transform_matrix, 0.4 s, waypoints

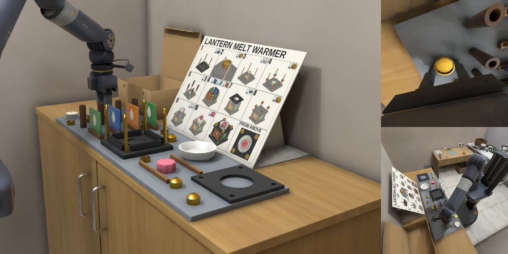R 533 280 29, 1 0 -100, 0 -100 0, 47. Base. Camera -37 -1075 414, 53 80 -29, 84 -55 1
matrix: 1.000 0.004 0.011 0.533 0.004 -1.000 -0.004 0.280 0.010 0.004 -1.000 0.029; gripper: 0.047
base: 0.000 0.000 0.000

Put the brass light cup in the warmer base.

matrix: 1.000 0.004 0.010 0.531 0.004 -1.000 -0.004 0.270 0.010 0.004 -1.000 0.083; gripper: 0.041
